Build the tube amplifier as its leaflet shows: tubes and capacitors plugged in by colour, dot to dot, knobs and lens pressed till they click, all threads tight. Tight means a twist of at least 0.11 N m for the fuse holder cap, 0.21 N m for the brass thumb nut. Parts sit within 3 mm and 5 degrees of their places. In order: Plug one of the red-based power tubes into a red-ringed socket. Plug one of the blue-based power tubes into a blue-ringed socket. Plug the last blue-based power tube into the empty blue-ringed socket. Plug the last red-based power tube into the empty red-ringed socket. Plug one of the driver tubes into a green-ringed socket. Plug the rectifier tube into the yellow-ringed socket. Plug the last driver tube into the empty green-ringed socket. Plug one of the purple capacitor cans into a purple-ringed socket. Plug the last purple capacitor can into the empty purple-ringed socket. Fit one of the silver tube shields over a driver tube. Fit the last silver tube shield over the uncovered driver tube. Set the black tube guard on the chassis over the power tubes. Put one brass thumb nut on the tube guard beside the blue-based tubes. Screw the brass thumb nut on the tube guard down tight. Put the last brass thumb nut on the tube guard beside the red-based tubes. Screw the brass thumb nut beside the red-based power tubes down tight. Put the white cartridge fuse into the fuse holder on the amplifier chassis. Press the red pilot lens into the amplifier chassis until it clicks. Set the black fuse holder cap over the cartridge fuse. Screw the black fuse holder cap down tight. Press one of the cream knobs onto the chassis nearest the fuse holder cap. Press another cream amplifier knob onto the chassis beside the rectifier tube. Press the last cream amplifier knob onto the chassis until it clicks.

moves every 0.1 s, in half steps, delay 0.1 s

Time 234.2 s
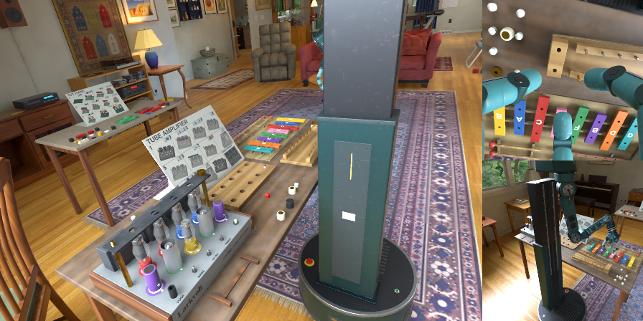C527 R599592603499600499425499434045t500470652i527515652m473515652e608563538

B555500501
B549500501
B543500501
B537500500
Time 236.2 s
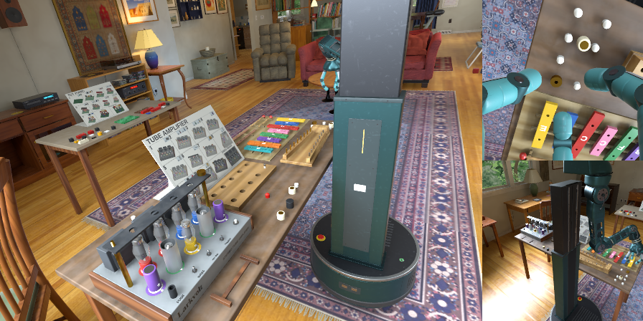C527 R610607641500600499437500422045t500470652i527515652m473515652e629563571

R443604522502454501500
R444604520502454501500
R444602520501458503500
R452594518501466503500
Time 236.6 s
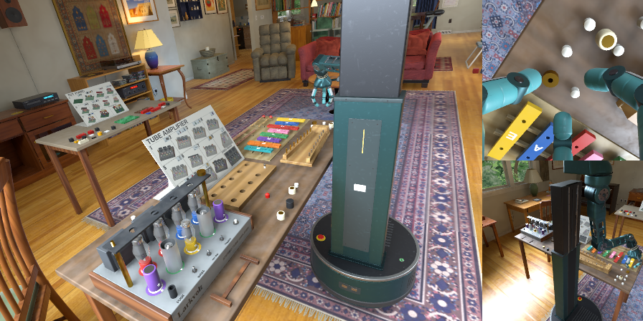C527 R598629646501600499466500406045t500470652i527515652m473515652e626562575

R462580517502474501500
R472562511502482501500
R483544506502490501500
R493524503502496501500
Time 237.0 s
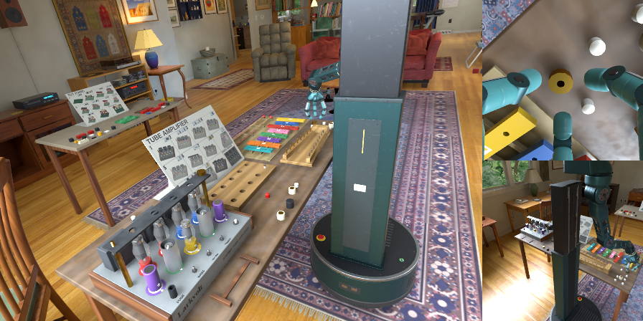C527 R589646649501600499486499401045t500470652i527515652m473515652e619559584

R499510502502498501500
hold
hold
hold
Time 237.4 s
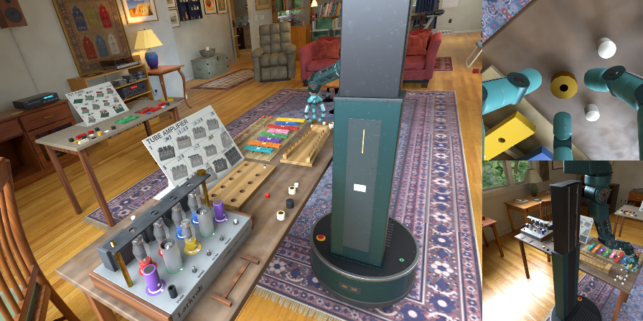C527 R588649649500600500488500401045t500470652i527515652m473515652e618558585

hold
R498508503
hold
hold
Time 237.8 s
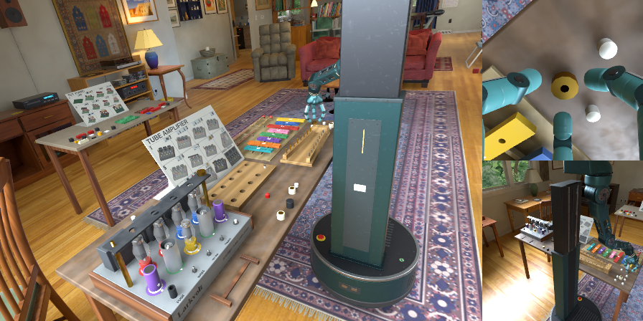C527 R588649649500600500488500401045t500470652i527515652m473515652e618558586

R500506500
hold
Rt500501500
R499510502t500505500i496498500m504498500
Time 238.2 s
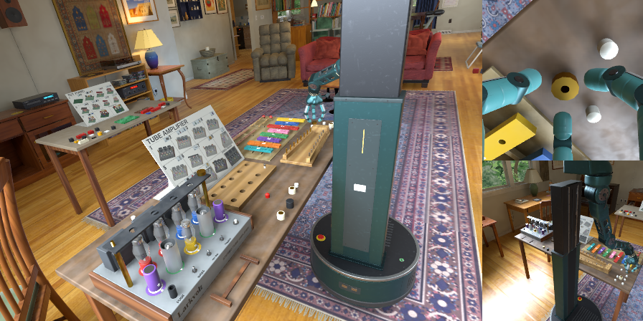C527 R588649649500600500488500401045t500470652i527515652m473515652e617558586

R500520500
R500524500t500505500i496498500m504498500
R499522502t500505500i496497500m504497500
R496516502t500505500i496498500m504498500
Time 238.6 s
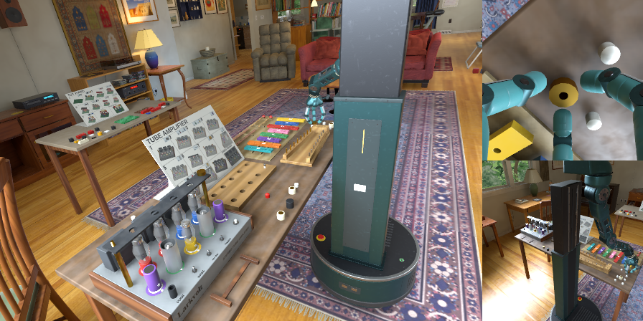C527 R588652649500600500488500401035t500475652i523513652m477513652e616557588

R499512502t500505500i496497500m504498500
Rt500505500i496497500m504497500
R499506502t500505500i496497500m504498500
Rt500505500i495497500m505497500
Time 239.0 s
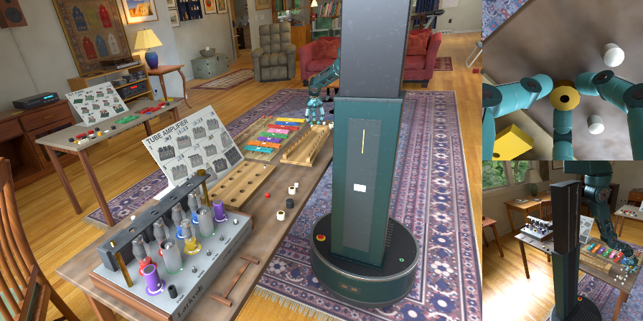C527 R588653649500600500488500401025t500481653i519511653m481511653e615556589

Rt500501499i498499499m502499499
Rt500507496i490494495m510494495
Rt500513493i483490490m518490490
R500496504t500516492i479488488m521488488
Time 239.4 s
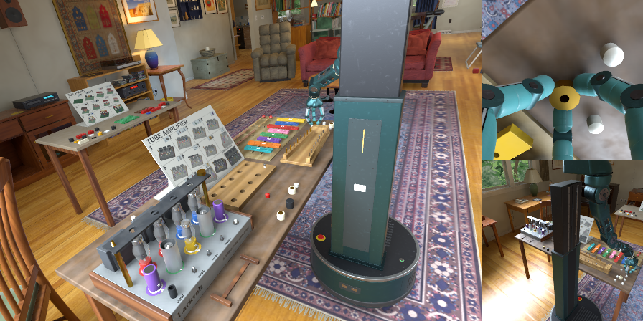C527 R588653649500600500488500401022t500483652i517510653m482510653e615556589

R500478504
R503456511500498500500
R507436520500496500500i481489489
R509418531500494500500m521488488
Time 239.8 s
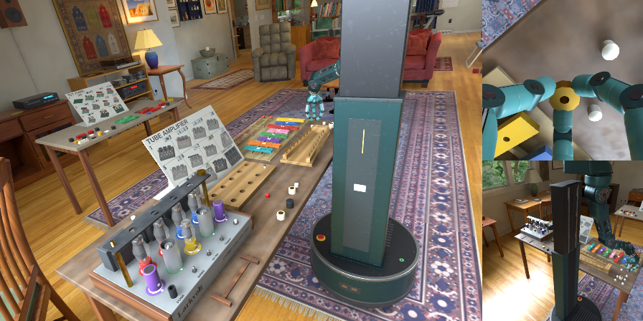C527 R589646651500600500489500401020t500484652i516509652m482510652e618558586

R511404539500492500500
R512396547500490500500
R513396548500488500500
R515394549500488500500
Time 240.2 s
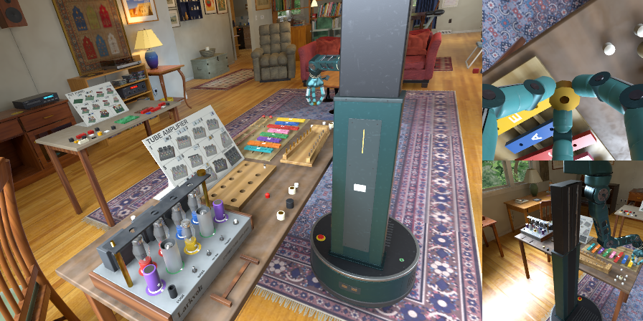C527 R591624659500600500495500400020t500484652i516509652m482510652e622559584

R516394547498488499500
R514402543498490499500
R512416538500494500500
R510436529500496500500
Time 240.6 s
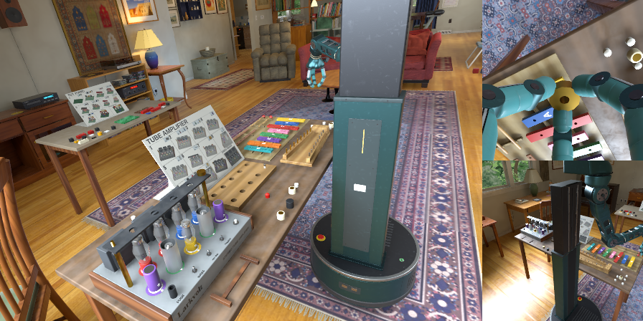C527 R594602669500600500504500400020t500484652i516509652m482510652e621557590

R506454522
R503474514500498500500
R501492505
hold
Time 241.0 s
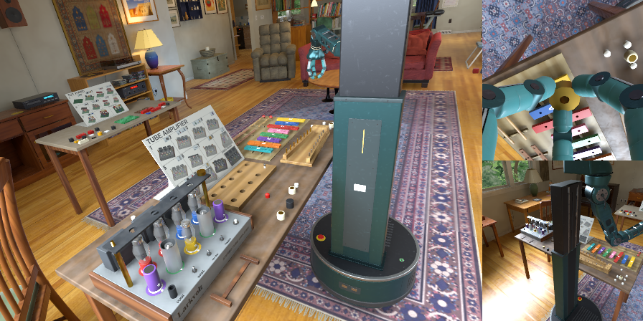C527 R596593673500600500505500400020t500484652i516509652m482510652e621555596

R500502500
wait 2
R500502500
R501500498
hold
Rt500514493i481490489
Ri480490488
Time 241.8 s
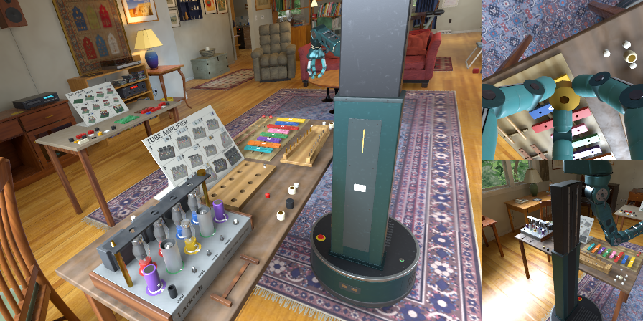C527 R596593673500600500505500400020t500484652i516509652m482510652e621555596

Ri480490488
Ri480490488
Ri481491489 B496500500
Ri481491489 B489500500
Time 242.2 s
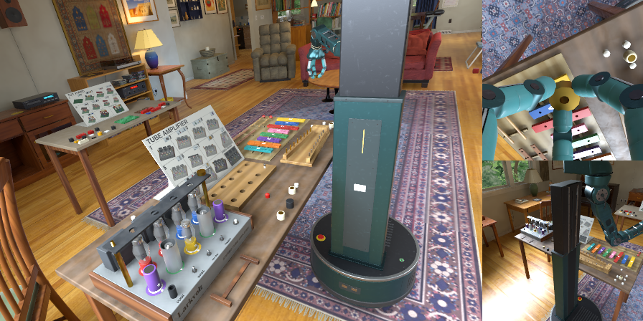C527 R596593673500600500505500400020t500484652i516509652m482510652e621555596

Ri481491489m521488487 B482500500
Ri481491489 B476500500
Ri481491489 B469500500
Ri480491489m520488488 B462500500
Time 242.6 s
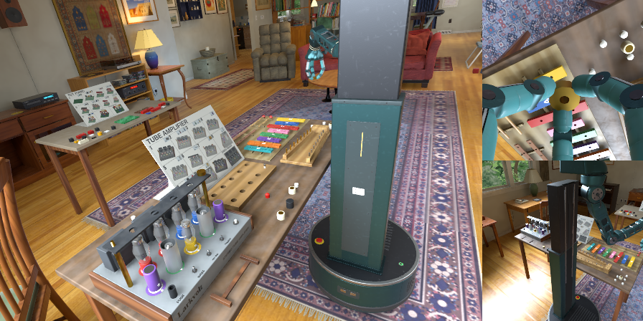C527 R592593666500600500505500400020t500484652i516509652m482510652e617555590

Ri480491489 B456500499
Ri480491489 B451500499
Ri480491489 B446500499
Ri480491489 B441500499
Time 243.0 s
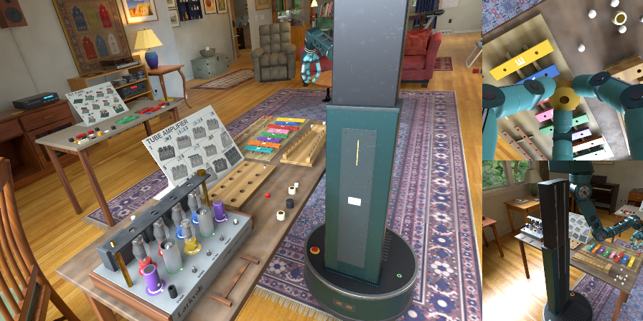C527 R582593649500600500505500400020t500484652i516509652m482510652e608555574

Ri480491489 B437500499
Ri480491489 B434500499
Ri480491489m520488488 B430500499
Ri480491489m520488488 B428500499
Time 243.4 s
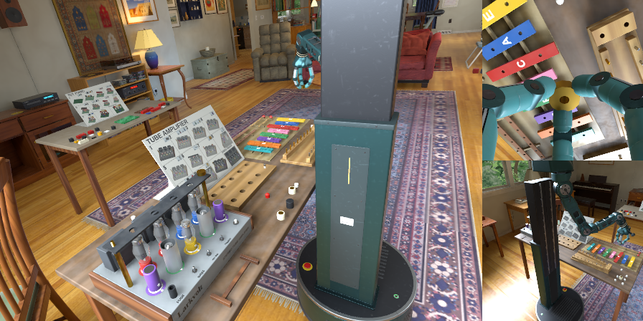C527 R566592622500600501505501400020t500484652i516509652m482510652e594554552

R514512527497500501500i480491489m520488488 B428500499
R516514528i480491489m520488488 B428500499
Ri480491489m520488488 B428500499
Ri480491489m520488488 B428500500
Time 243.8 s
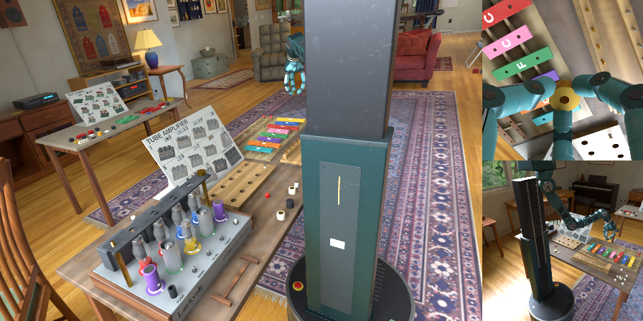C527 R552593599500600500504500400020t500484652i516509652m482510652e579553528

R490498489i480491489m520488488 B431500500
Ri480491489m520488488 B432500499
Ri480491489m520488488 B434500499
Ri480491489m520488488 B437500499
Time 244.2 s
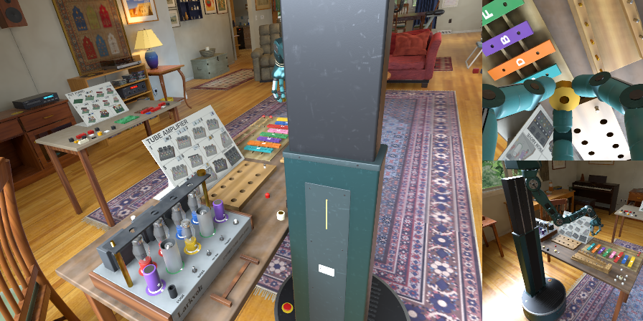C527 R535592570500600501504501400020t500484652i516509652m482510652e563553502

Ri480491489m520488488 B442500499
Rt499514493i480491489m520488488 B447500499
Rt499514493i480491489m520488488 B453500500
Rt499514493i480492489m520488488 B457500500
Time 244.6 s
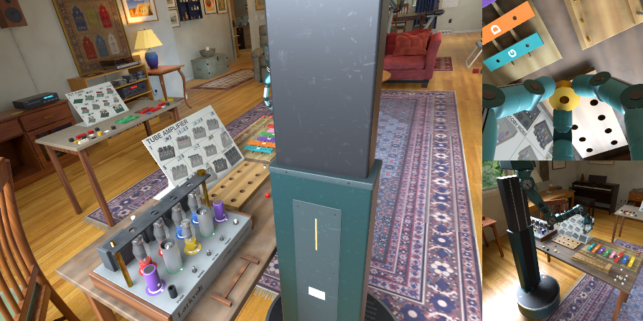C527 R525594554500600499504499400020t500484652i516509652m482510652e549554478

Rt499514493i480492489m520487488 B463500500
Rt499514493i480492489 B469500500
Rt499514493i480492489 B476500500
Rt499514493i480492489 B484500499
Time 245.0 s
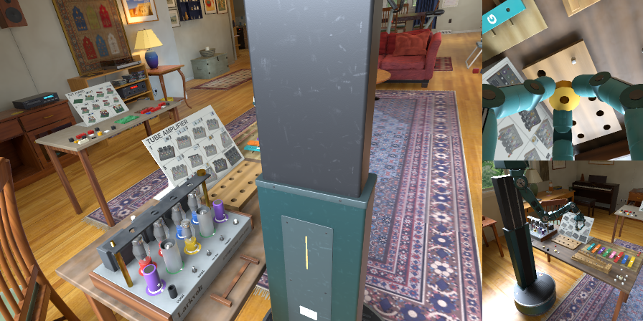C527 R514592536501600501505501400020t500484652i516509652m482510652e540554463

Rt499514493i480492489m520487488 B492500499
Rt499514493i480492489m520487488 B497500501
Rt499514493i480492489m520487488 B500500506
Rt499514493i480492489m520487488 B500500512
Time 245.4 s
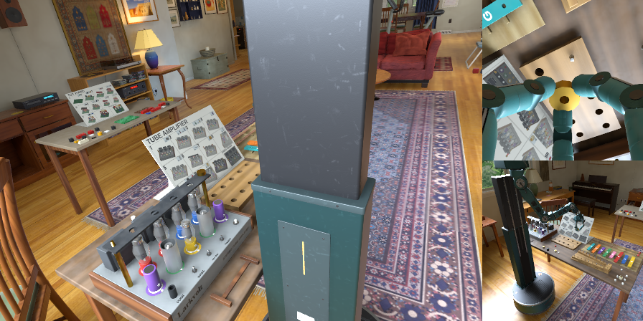C527 R514593536500600500504500400020t500484652i516509652m482510652e538554459

Rt499514493i480492489m520487488 B500500519
Rt499514493i480492489m520487488 B500500526
Rt499514493i480492489m520487488 B500500533
R499500502t499514493i480492489m520487488 B500500538
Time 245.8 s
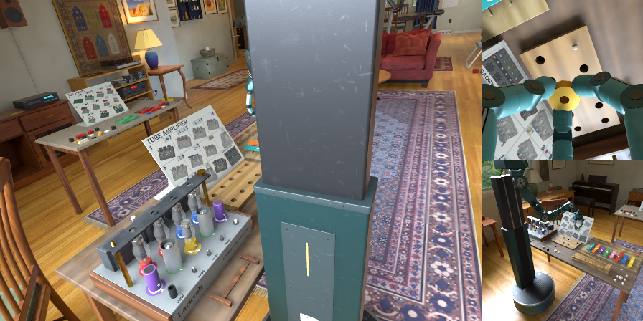C527 R506593533500600500511500401020t500484652i516509652m482510652e535554459

Rt499514493i480492489m520487488 B500500544
Rt499514493i480492489m520487488 B500500550
Rt499514493i480492489m520487488 B500500556
R498500499t499514493i480492489m520487488 B500500560
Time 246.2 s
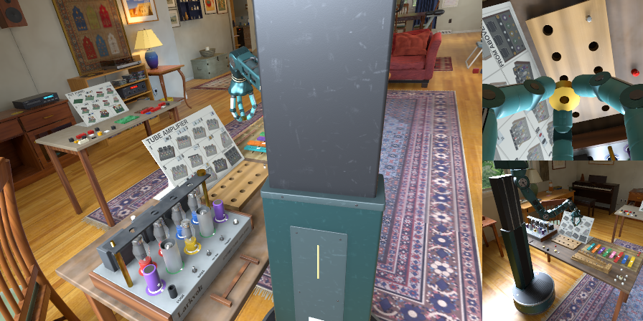C527 R488593527500600500524500403020t500484652i516509652m482510652e528554457

Rt499514493i480492489m520487488 B500500565
Rt499514493i480492489m520487488 B500500569
Rt499514493i480492489m520487487 B500500573
Rt499514493i480492489m520487487 B500500576
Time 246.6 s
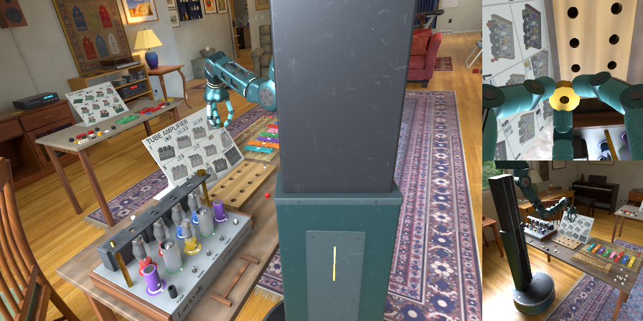C527 R465593514500600500543500410020t500484652i516509652m482510652e518554454

Rt499514493i480492489m520487487 B500500579
Rt499514493i480492489m520487488 B500500581
Rt499514493i480492489m520487488 B500500583
Rt499514493i480492489m520487488 B500500585
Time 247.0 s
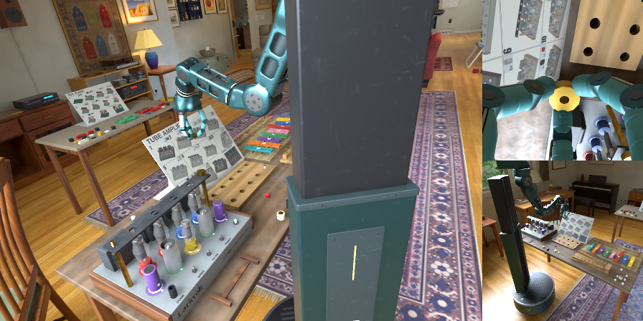C527 R441593493500600500563500423020t500484652i516509652m482510652e508554447

Rt499513493i480492489m520487488 B500500586
Rt499513493i480492489m520487488 B500500586
Rt499514493i480492489m520487488 B500500585
Rt499513494i480493489m520487488 B500500584
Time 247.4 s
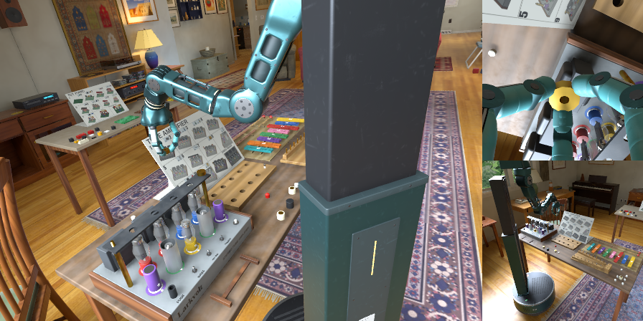C527 R422593464500600500581500441020t500484651i516509652m482510652e498554437

Rt499513494i480493489m520487488 B500500582
Rt499513494i480493489m520487488 B500500580
Rt499514493i480493489m520487488 B500500577
Rt499514493i480493489m520487488 B500500574
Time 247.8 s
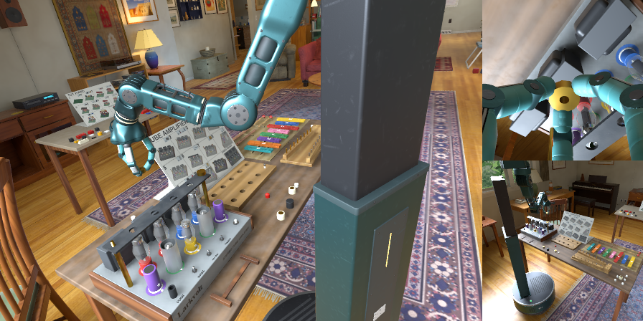C527 R412593433500600500593500463020t500484652i516509652m482510652e492554425

Rt499514493i480493489m520487488 B500500571
Rt499514493i480493489m520487488 B500500567
Rt499514493i480493489m520487488 B500500562
Rt499514493i480493489m520487488 B500500557
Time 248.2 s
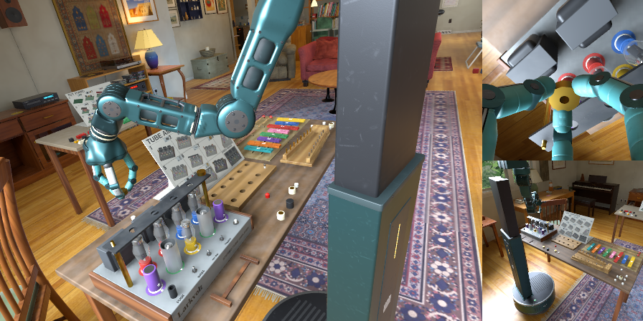C527 R409593405500600500599500483020t500484652i516509652m482510652e489554414

Rt499514493i480493489m520487487 B500500551
Rt499514493i480493489m520487487 B500500545
Rt499514494i480493490m520487488 B500500540
R501500503t499514493i480493489m520487488 B500500534
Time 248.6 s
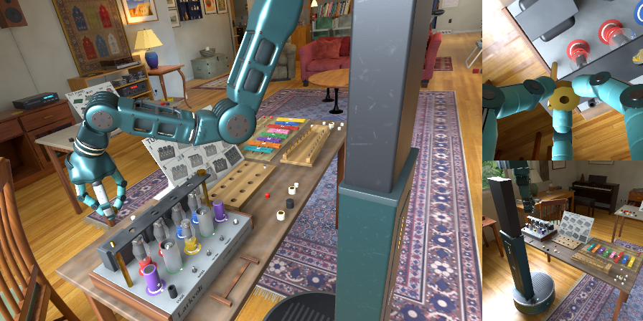C527 R410593386500600500600500498020t500484652i516509652m482510652e488554405

Rt499513493i480493489m520487488 B500500527
Rt499514493i480493489m520487488 B500500520
Rt499513493i480493489m520487488 B500500514
R499498502t499513493i480493489m520487488 B500500507
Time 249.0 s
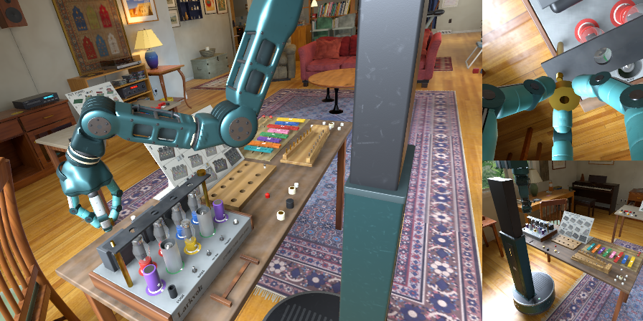C527 R412593376500600500600500505020t500484652i516509652m482510652e488554401

Rt499513493i480493489m520487488
Rt499513494i480493490m520487488
Rt499513494i480493490m520487488
Rt499513494i480493490m520487488
Rt499514493i480493489m520487488
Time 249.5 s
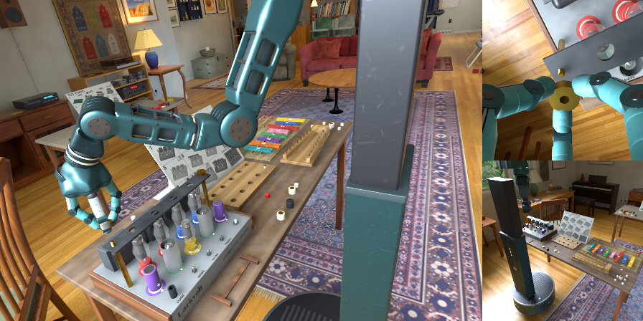C527 R412593375500600500600500506020t500484652i516509652m482510652e488554400

Rt499514493i480493489m520487488
Rt499513494i480493490m520487488
Rt499513494i480493490m520487488
Rt499513494i480493490m520487488
Rt499514493i480493489m520487488
R499506497500498500500t499514493i480493489m520487488
R499514495500492500500t499514493i480493489m520487488
R499524495500490500500t499513494i480493490m520487488
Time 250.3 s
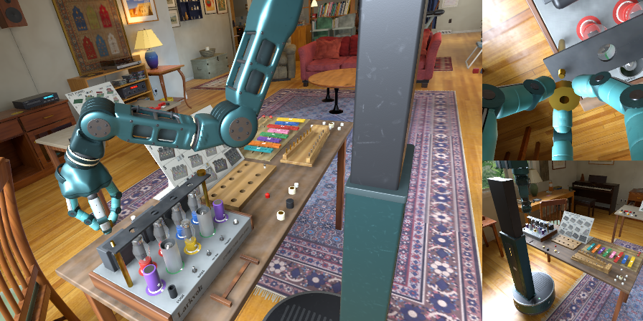C527 R412594375500600500600500507020t500484652i516509652m482510652e488554400

R499534497500490500500t499513494i480493490m520487488
R501528498500492500500t499514494i480493490m520487488
R501512498t499514493i480493489m520487488
Rt499514493i480493489m520487488
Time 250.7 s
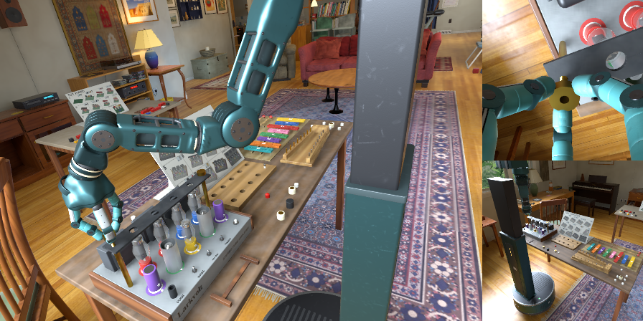C527 R412600374500600500599499514020t500484652i516509652m482510652e489555401

Rt499513493i480493489m520487488
Rt499513493i480493489m520487488
Rt499513493i480493489m520487488
Rt499513494i480493490m520487488
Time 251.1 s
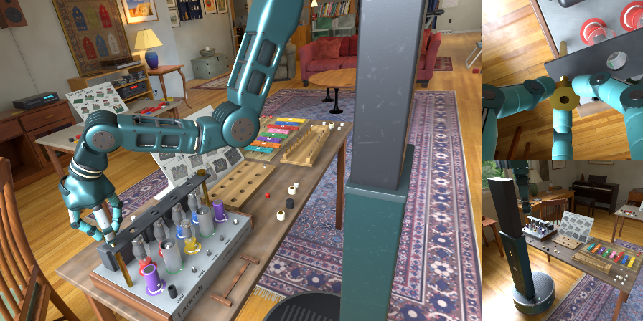C527 R412600374500600500599500514020t500484652i516509652m482510652e489555401

R499498502t499513494i480493490m520487488
R499496502t499513494i480493490m520487488
Rt499513494i480493490m520487488
Rt499514493i480493489m520487488
Rt499514493i480493489m520487488
R500500500t499514493i480493490m520487488
R499502502t499513493i480493490m520487488
